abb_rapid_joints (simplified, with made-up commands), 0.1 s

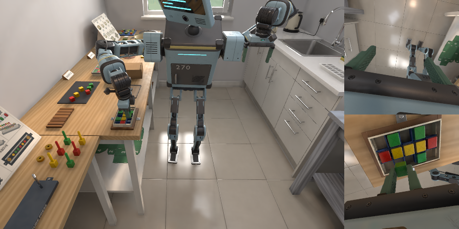R joints -48 133 70 85 -73 92 -58, 532 -326 70, -21 -2 -98, -98 -6 21, 25. L joints 30 129 27 121 -43 90 -140, 332 320 299, 0 0 -100, 0 -100 0, 110. Torso joints 393. Base. Camera 1331 -51 675, -80 -5 -60, -6 100 1
T_ROB_R: MoveAbsJ [-48.2,133.3,70.0,84.7,-73.5,91.7,-58.2], v10, fine, tool0;
T_ROB_R: g_MoveTo 24.5;
T_ROB_L: MoveAbsJ [30.2,128.9,26.6,121.4,-42.6,90.1,-139.8], v10, fine, tool0;
T_ROB_L: g_MoveTo 110.0;
Set_torso [393.4];
Set_base [0.0,0.0,0.0];

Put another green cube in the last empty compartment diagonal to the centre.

T_ROB_R: MoveAbsJ [-48.2,133.1,69.9,84.8,-73.6,91.5,-58.2], v20, fine, tool0;
T_ROB_R: g_MoveTo 22.6;
Set_base [0.2,-0.1,0.0];
